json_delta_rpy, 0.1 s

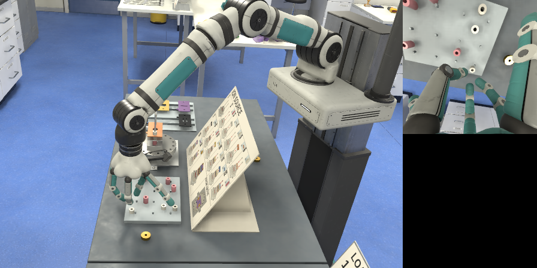R 716 153 68, 0 0 -100, 85 53 0, 23, tips 0 -20 146, 113 -37 129, 11 16 147, -11 16 146, -113 -37 129. Base. Camera 911 1026 793, -35 -79 -50, -93 37 8

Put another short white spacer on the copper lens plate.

{"arm": {"position": {"x": 0.1, "y": 0.7, "z": -2.7}}}
